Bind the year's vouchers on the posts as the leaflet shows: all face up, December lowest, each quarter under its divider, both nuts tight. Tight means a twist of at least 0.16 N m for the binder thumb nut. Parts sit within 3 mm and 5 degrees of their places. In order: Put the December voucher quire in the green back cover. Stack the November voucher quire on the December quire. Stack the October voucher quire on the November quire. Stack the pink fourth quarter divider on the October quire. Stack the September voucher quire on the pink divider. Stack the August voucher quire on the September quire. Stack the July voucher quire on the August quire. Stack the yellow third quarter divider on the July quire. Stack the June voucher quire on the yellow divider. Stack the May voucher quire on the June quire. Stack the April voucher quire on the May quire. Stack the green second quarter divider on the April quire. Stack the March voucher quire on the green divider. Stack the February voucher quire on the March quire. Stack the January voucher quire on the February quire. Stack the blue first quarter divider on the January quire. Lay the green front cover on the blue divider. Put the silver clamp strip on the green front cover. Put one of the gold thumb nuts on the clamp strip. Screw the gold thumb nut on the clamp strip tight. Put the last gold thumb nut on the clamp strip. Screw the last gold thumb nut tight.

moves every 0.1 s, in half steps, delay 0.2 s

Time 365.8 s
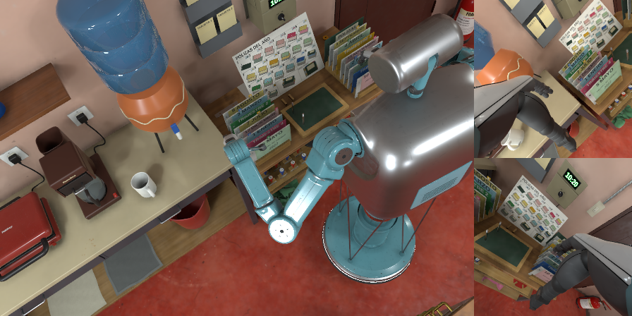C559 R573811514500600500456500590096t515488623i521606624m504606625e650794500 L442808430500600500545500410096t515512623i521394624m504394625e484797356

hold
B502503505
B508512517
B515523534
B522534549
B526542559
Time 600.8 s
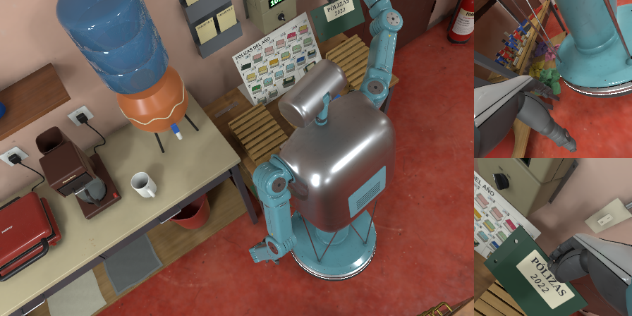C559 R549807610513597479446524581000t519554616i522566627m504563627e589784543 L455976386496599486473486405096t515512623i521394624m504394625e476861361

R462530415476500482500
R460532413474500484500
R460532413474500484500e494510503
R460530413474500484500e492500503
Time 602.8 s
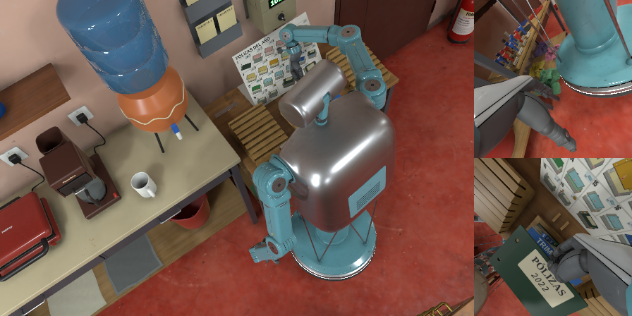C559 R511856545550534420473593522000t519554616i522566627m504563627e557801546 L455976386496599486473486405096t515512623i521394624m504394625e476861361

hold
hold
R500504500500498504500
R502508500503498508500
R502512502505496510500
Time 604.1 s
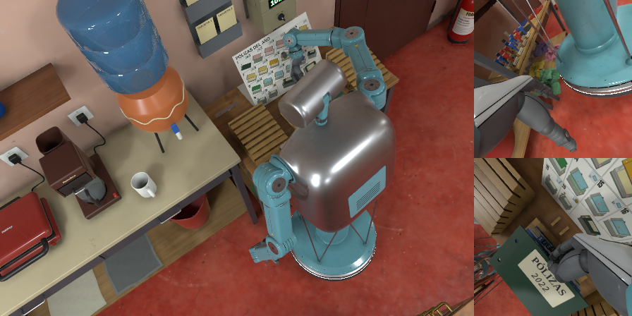C559 R512864545549542424461589525000t519554616i522566627m504563627e561804546 L455976386496599487473486405096t515512623i521394624m504394625e476861361

R500510500
hold
hold
R500500500
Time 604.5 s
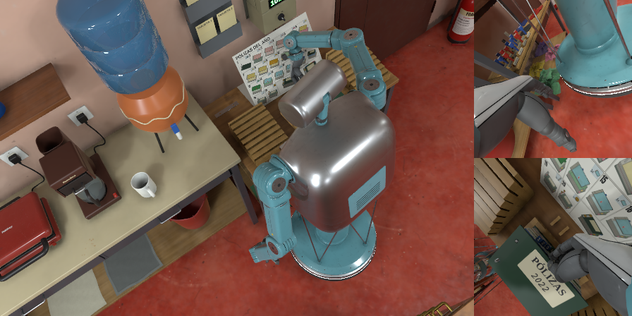C559 R512867545549542424461589525000t519554616i522566627m504563627e560806546 L455976386496599487473486405096t515512623i521394624m504394625e476861361

hold
Rt499491503i500499500m500499500
Rt500492501i500499500m500499500
Rt500492501i500501500m500499500
Rt500492501i500501500
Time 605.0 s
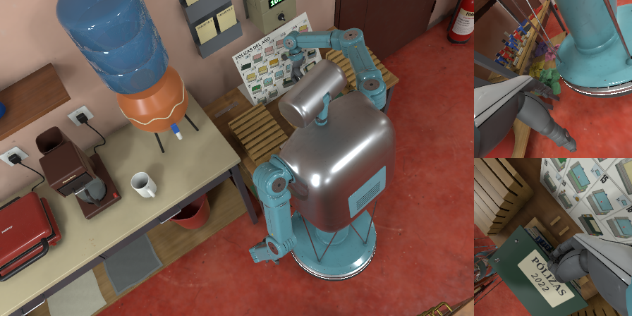C559 R512867545549542424461589525000t519553617i522566627m504563627e560806546 L455976386496599487473486405096t515512623i521394624m504394625e476861361

Rt498490502m500501500
Rt498494502i500499500
hold
Ri500499500m500499500
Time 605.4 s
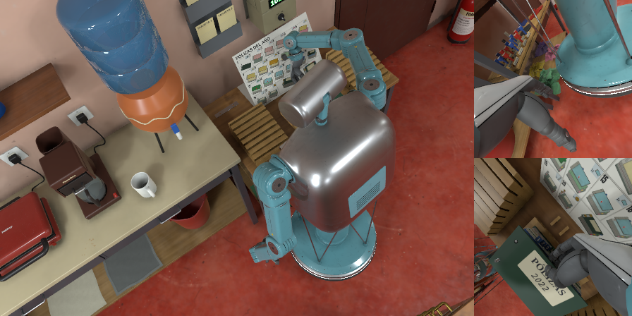C559 R512867545549542424461589525008t518542619i522567627m504563627e560806546 L455976386496599487473486405096t515512623i521394624m504394625e476861361

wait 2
R502500498509500505500
R502502498515500511500
R500500502517500512500
R495502507519500512500
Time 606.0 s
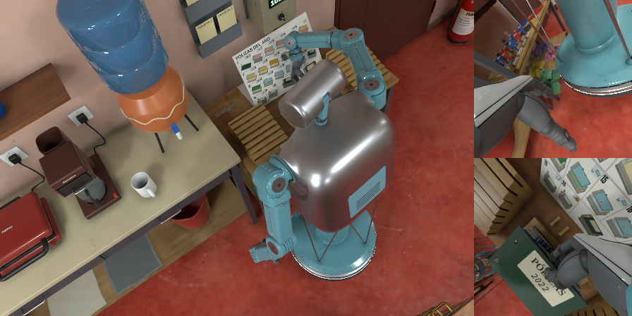C559 R512867545549545425460588526011t517539620i522566627m504563627e562805546 L455976386496599486473486405096t515512623i521394624m504394625e476861361

R491502511517500510500
R491496515513502509500
R490478517515502511500
R489456515519500514500
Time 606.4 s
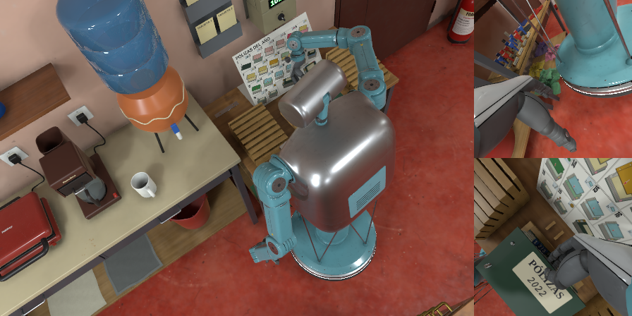C559 R511868547544558432453580537011t517539620i522566627m504563627e567804547 L455976386496599487473486405096t515512623i521394624m504394625e476861361

R488432503525504514500t499496503e534456501
R487420489529508509500t498493504e532448499
R482422478531514505500t498493503
R479434472530516501500t499495502
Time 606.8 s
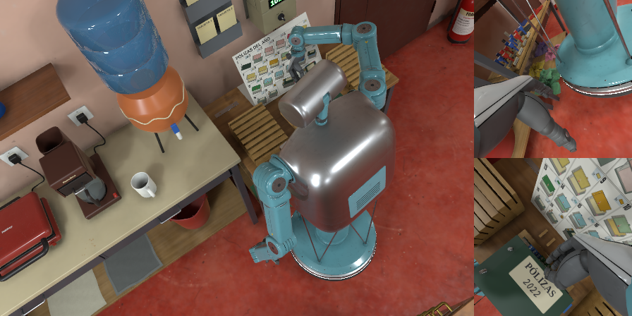C559 R508860550537571440447569549012t517538621i522566627m504563627e573798547 L455976385496599486473486405096t515512623i521394624m504394625e476861361

R484448475524514500500
R488462481516510501500
R495480490508506501500t500499500
hold
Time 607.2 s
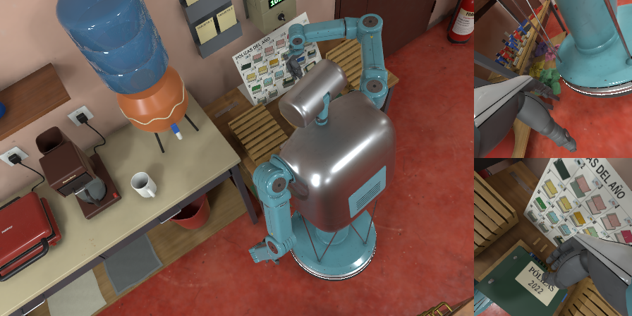C559 R504846545530583453452556568019t515530624i522566627m504563627e575790547 L455976386496599487473486405096t515512623i521394624m504394625e476861362

hold
hold
Rt500499500i500502500m500499499
Rt500490502i499512501m500491493
Rt500478502i497526500m501480475
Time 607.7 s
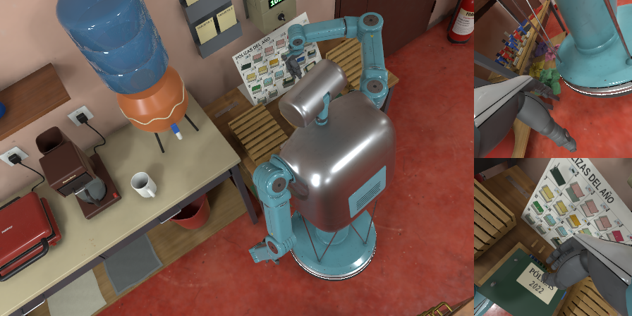C559 R504844544529585456453553571020t515529624i522566627m504563627e575789546 L455976386496599487473486405096t515512623i521394624m504394625e476861362

Rt500467500i494529498m502482459
Rt501473498i495526495m502492460
Rt500480496i496515496
Rm500501491
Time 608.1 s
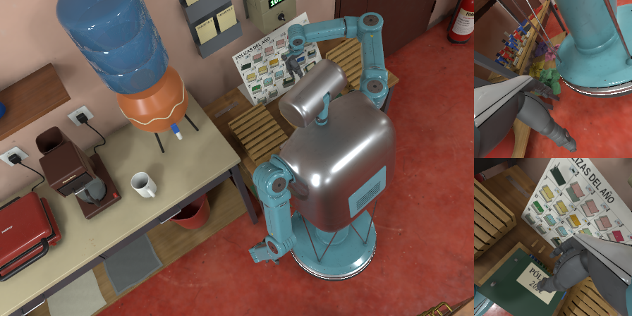C559 R504844544529585456453553571044t515508627i519591628m505543600e575789547 L455976386496599487473486405096t515512623i521394624m504394625e476861362

Rm500501496
hold
hold
hold
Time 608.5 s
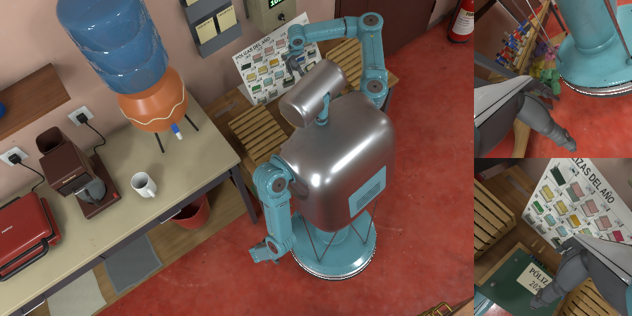C559 R504844544529585456453553571071t515488623i515606624m506543575e575789546 L455976386496599487473486405096t515512623i521394624m504394625e476861362

B500503501
B503514504
B506529508
B508542511
B510551514
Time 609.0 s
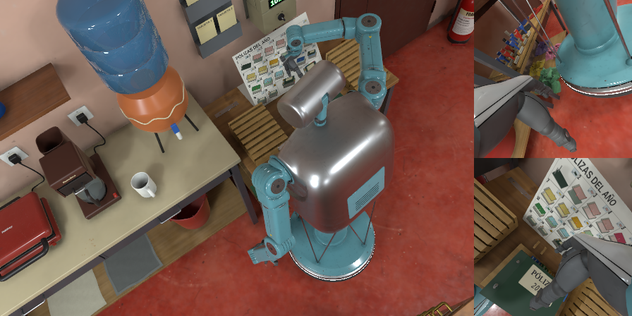C559 R500844542529585456452553570072t515488623i515606624m506544574e572789546 L452976383496599486474486404096t515512623i521394624m504394625e474861360

B510553514
R498500500 B509550513
B508541511
B506527508
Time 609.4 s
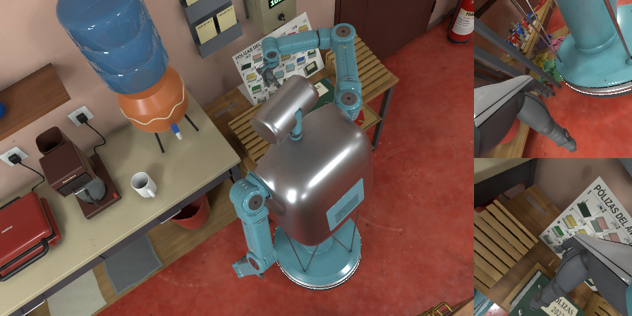C559 R474844529531585457450553568072t515488623i515606624m506544574e548789537 L434976369497599486478486403096t515512623i521394624m504394625e458861348

R502502504500500500500 B502511503
R504502504
hold
hold
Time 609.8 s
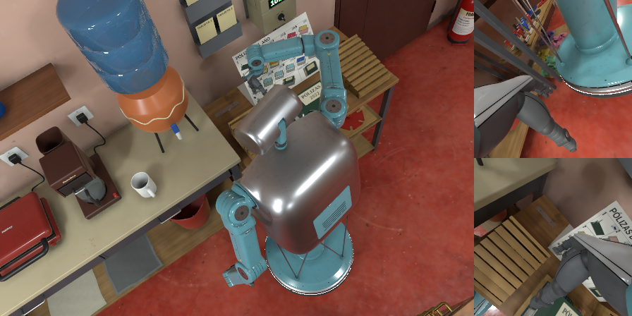C559 R462844523532585458449553568072t515488623i515606624m506544574e533789531 L425976362497599486480486403096t515512623i521394624m504394625e448861340

hold
hold
hold
hold
hold
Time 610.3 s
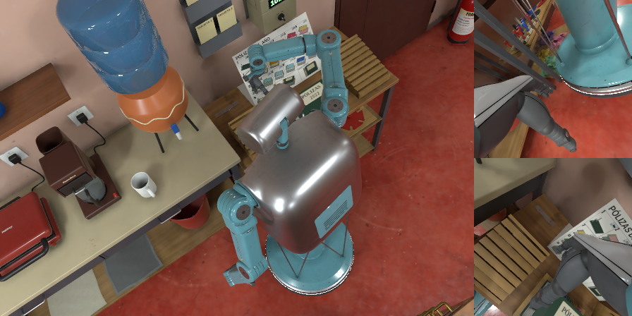C559 R464844523532585458449553568072t515488623i515606624m506544574e534789531 L426976362497599486480486403096t515512623i521394624m504394625e448861340

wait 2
R479506508504500504500t500510502i500490502
R457512518511502509500t500515501i500484501
R436518526517502512500t500516498i500484496
R425522531521502514500t500512492i500488490
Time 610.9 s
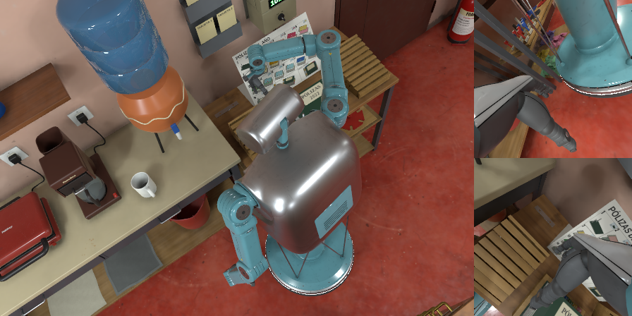C559 R462844524531586459448551568068t515490623i515603624m506544574e533789531 L426976362497599486480486403096t515512623i521394624m504394625e448861340

R419526532521502514500t501512484i501489483
R417526532522504516500t501510486i501490488
R417526534524504518500t501511490i501490493e445508491
R419526534524502518500t500502498i500501500
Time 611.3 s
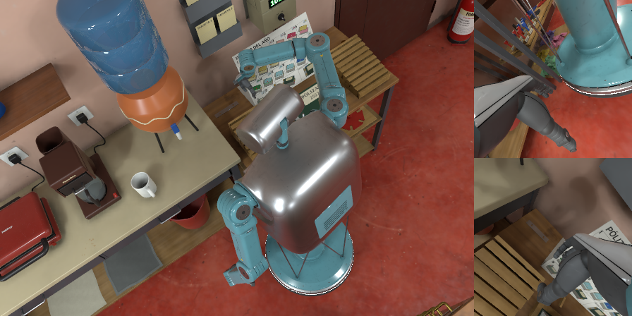C559 R446849531522593470445537575037t516510616i516581614m506544574e523791530 L426976362497599486480486403096t515512623i521394624m504394625e448861340

R417524534524502516500t500505498i501495498m500500498
R417526534522502516500t500504499i500497499m499500500
R421534531522502516500t500503499i500495499m500500499
R428544529520504516500t501500500i500499501m500500501
